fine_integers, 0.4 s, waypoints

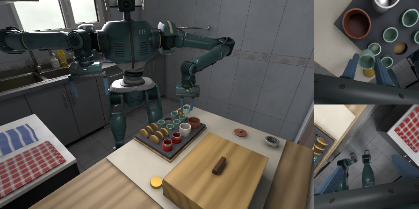R 368 -200 245, 0 0 -100, -1 -100 0, 110. L 342 236 93, 1 1 -100, -37 -93 -1, 36. Base. Camera 1050 -77 534, -86 19 -48, 23 97 -3
36752,-20025,24534,31383,-124,25,11000,34247,23622,9263,-30774,5940,-94,3564,0,0,0

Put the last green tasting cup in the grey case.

36744,-20028,24535,31390,-125,23,11000,33888,15914,8469,-29797,9842,-39,2969,-2,-6,-4
